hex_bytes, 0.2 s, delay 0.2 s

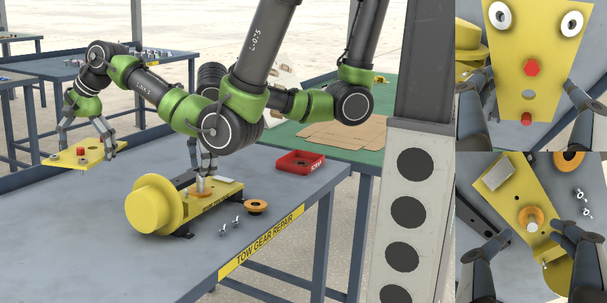R -61 447 1202, 1 100 -3, 45 -3 -89, 60, tips 0 -39 146, 12 38 146, -12 38 146. L -330 387 1135, 0 100 0, -97 0 26, 104, tips 0 59 145, 12 -62 147, -12 -62 147. Base. Camera 565, 1 32 95, 100 -2 0

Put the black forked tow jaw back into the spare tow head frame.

8425DE7F382680C635860800800800800800800800800800800800800800800800495800800800800800800800800800800800800
